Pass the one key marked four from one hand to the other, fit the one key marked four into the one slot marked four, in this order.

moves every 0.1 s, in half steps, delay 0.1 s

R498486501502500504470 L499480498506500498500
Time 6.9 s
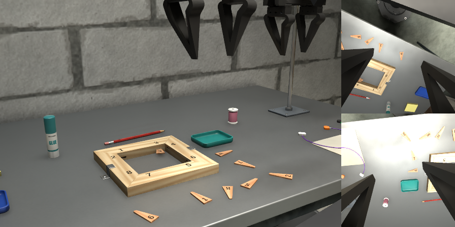C516 R558524430502600500421501439066 L515519375499600498421498439066

R488496507500490504500
R473514518500474504500
R452542534501450506500
R433566551501428506500
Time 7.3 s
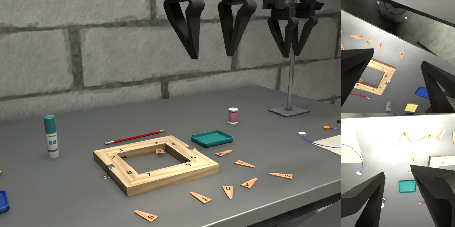C516 R556527431503600499427502432036 L515519375499600498421498439066

R419584559501414506500
R409594561501406506500
R407602562501404506500
R410606563499404507500
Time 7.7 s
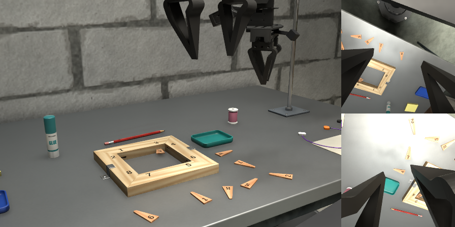C516 R545542438503600499468500405036 L515519375499600498421498439066

R419610559499404507500
R427614553499404507500
R443610540501410506500
R461598526501422506500
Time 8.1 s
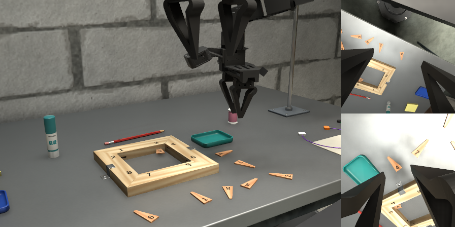C516 R534563446503600499524498403036 L515519375499600498421498439066

R479578516500438504500
R488554512500456504500
R496534511501472502500
hold
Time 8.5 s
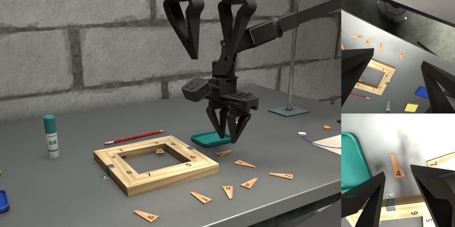C516 R531577448503600499556497417036 L515519375499600498421498439066

R499502507501494502500
hold
hold
R492496508502502504500
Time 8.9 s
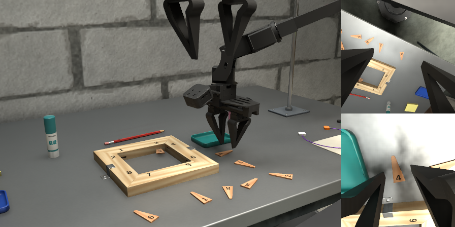C516 R531579448503600499559497419036 L515519375499600498421498439066

R486502508502506506500
R486510508502510504500
R490516507501510502500
R493514505
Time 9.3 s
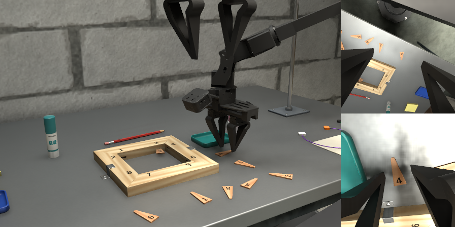C516 R531582448504600499557497418036 L515519375499600498421498439066

R492506506
R492500506
hold
R492500506502502504500
hold
R492500506502502504492
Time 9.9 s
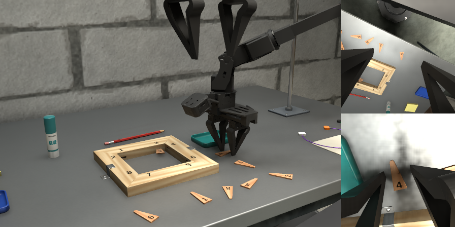C516 R531584448504600499556496417035 L515519375499600498421498439066

R493496505
R493488503
R494484502502500504472
hold
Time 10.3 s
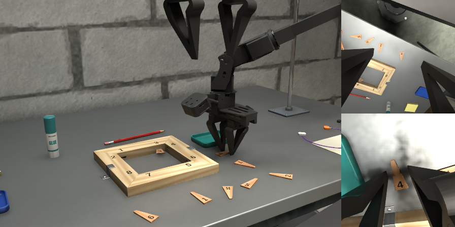C516 R531584449504600499555497417013 L515519375499600498421498439066

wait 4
R492478501
R486456504501500508500
R483434505502500510500 L499478498
R482414508
R480400509
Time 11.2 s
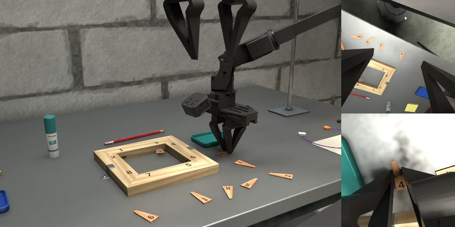C516 R531583449505600498555496417011 L515519375499600498421498439066

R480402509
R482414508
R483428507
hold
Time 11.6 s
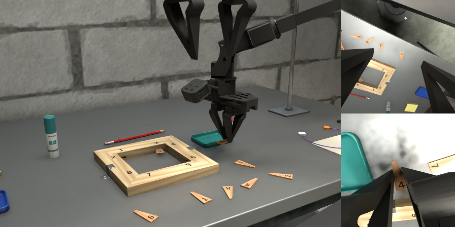C516 R531576449505600499555496417011 L515519375499600498421498439066

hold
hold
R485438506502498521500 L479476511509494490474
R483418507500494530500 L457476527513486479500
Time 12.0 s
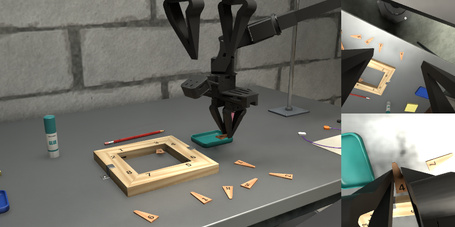C516 R531574449505600499555496417011 L515519375499600498421498439066

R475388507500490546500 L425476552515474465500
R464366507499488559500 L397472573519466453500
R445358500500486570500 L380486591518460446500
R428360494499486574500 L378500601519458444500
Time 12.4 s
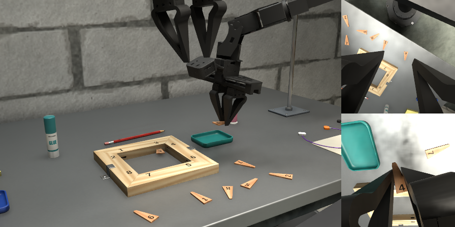C516 R528564448488599497560505420011 L507520381513599502428511432040

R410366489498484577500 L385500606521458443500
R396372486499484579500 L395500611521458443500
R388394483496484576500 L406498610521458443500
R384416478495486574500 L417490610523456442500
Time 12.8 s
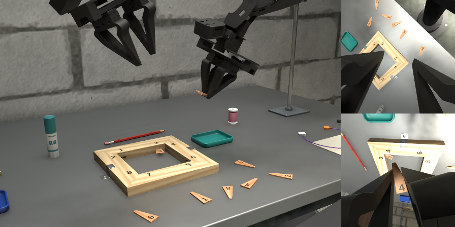C516 R515549446453588492562526426011 L488523397539591516452535419040

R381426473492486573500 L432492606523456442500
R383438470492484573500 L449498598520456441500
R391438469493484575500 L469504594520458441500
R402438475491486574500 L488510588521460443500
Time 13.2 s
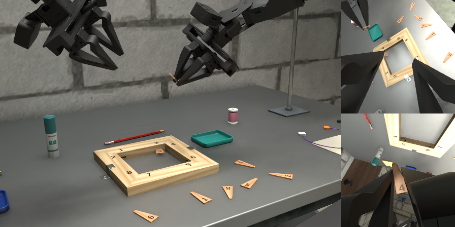C516 R499541442426565483556546431011 L476526413558573536486552416040

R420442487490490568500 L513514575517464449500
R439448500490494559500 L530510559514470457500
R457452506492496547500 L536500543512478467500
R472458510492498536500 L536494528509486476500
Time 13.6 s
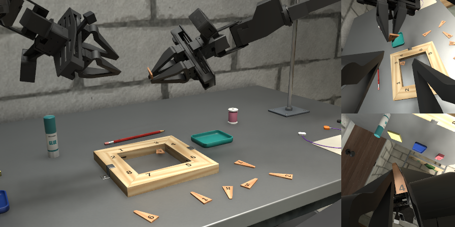C516 R486537438411536474544562435010 L475530426567552554519559421040

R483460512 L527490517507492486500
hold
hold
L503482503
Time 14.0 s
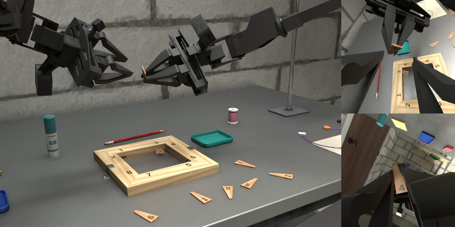C516 R483536439407524472537564433011 L479531429568544559529558424040

L505482502
L513484510
L522484516504498498500
L532484523503498497500
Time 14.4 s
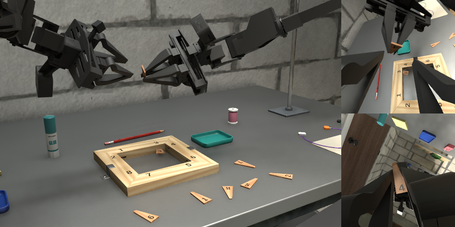C516 R483536439407524472537564433011 L479533430567544560530558424040

L537480525503498497500
L534480524
L527480523506498498500
L520478520
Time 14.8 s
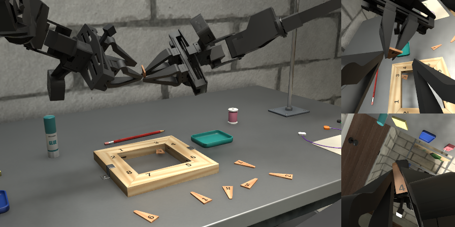C516 R483536439407524472537564433011 L484534433567544560532556423040

L513476516
L509472511
hold
hold
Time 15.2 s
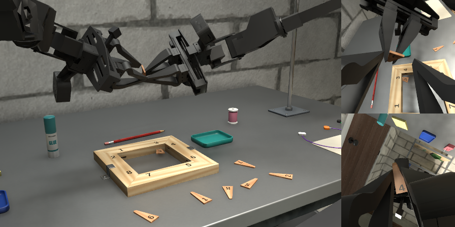C516 R483536439407524472537564433011 L485535435567543560532556424040

hold
L505472507504500498500
L506472508
L508470509
L508468508504500500460
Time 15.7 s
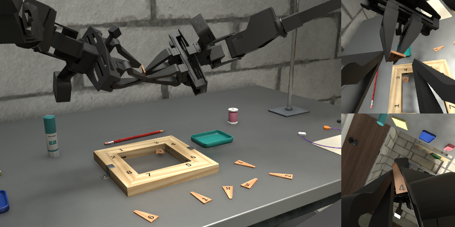C516 R483536439407524472537564433011 L485535435567544560533555423040

hold
L509468505
hold
hold
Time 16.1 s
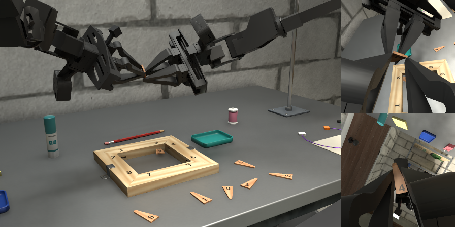C516 R483536439407523472537564433011 L485535436567544560533555423019

hold
hold
hold
L510470502506502499510
L510470502506502499507
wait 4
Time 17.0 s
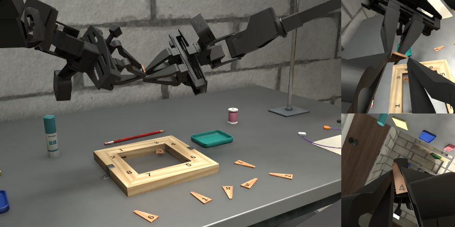C516 R483536439407523472537564433011 L485535436567544560533555423026

L508468503
L510468502506502499500
L510466502
L510468502
hold
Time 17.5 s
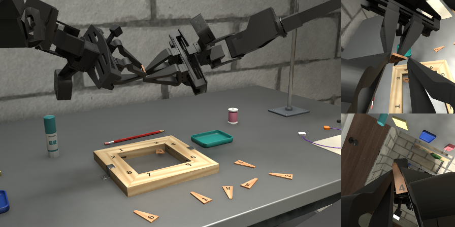C516 R483536439407523472537564433011 L485534436567544560533555423026

hold
L508470503506502499474
hold
hold
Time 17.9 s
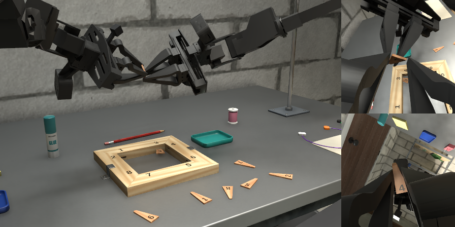C516 R483536439407523472537564433011 L486534436567544560532555423019

hold
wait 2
R495468504503500507534
hold
R495466504 L510472502
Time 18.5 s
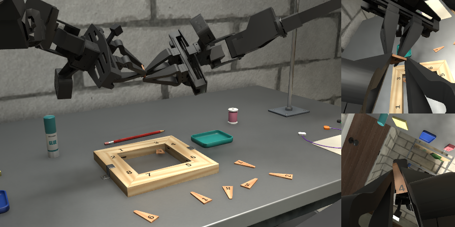C516 R483536439407523472537564433022 L486534436567544559532555423019

R501464506 L507468501507502501500
R524452511501502508500 L497450497515506509500
R557436517 L483434492526512519500
R601418526 L475426487536522532500
